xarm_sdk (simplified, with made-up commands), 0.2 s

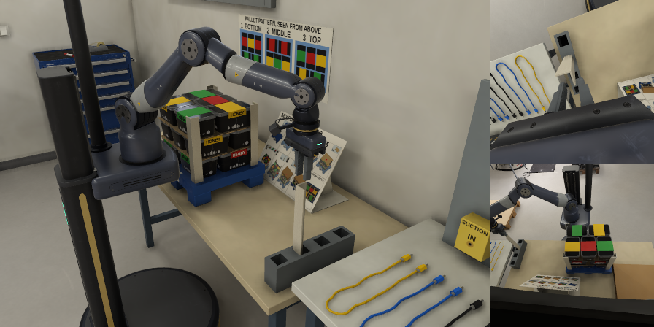R 364 -531 339, 0 0 -100, -4 100 0, 24. Base. Camera -231 -1309 841, 43 79 -44, 88 -48 -2
arm.set_servo_cartesian([364.5, -531.4, 339.2, 179.9, -0.3, -177.7])
arm.set_gripper_position(186)
base.move(0.0, 0.0, 0.0)

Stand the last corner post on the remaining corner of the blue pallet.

arm.set_servo_cartesian([364.6, -530.2, 339.3, 179.9, -0.3, -177.7])
base.move(0.0, 0.2, 0.0)
